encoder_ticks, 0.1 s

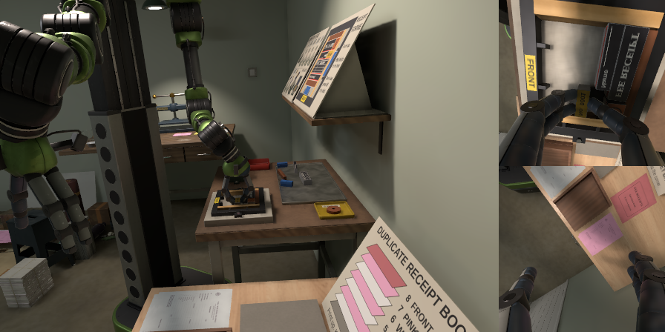R joints 42 64 23 -28 -116 -47, 529 -683 272, 0 0 -100, 100 0 0, 126, tips 0 -75 146, 12 74 147, -12 74 147. L joints -44 7 82 -37 -81 -101, 436 -46 52, -4 -2 -100, 86 52 -5, 13, tips 0 16 145, 12 -14 147, -12 -15 146. Torso joints 747. Base. Camera 1013 -891 473, -50 82 -29, 86 50 -7
2521,2773,2306,1727,733,1510,126,0,-75,146,12,74,147,-12,74,147,1542,2127,2986,1632,1127,896,13,0,16,145,12,-14,147,-12,-15,146,747,0,0,2048

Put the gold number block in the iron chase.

2521,2774,2305,1727,733,1510,126,0,-75,146,12,74,147,-12,74,147,1542,2126,2985,1632,1128,896,14,0,17,145,12,-16,147,-12,-17,146,747,0,0,2048
